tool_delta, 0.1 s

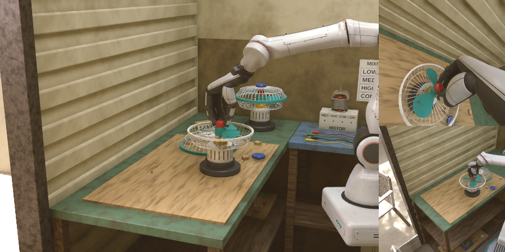R 107 445 1691, -1 100 1, -77 -1 64, 20, tips 16 43 176, 30 85 178, 5 82 178, -18 78 173, -40 81 155. Camera 1490, 0 26 96, 100 0 0

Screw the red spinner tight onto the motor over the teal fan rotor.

R500500500500500500485t509515496i499492498m500493498r500500500l500500500
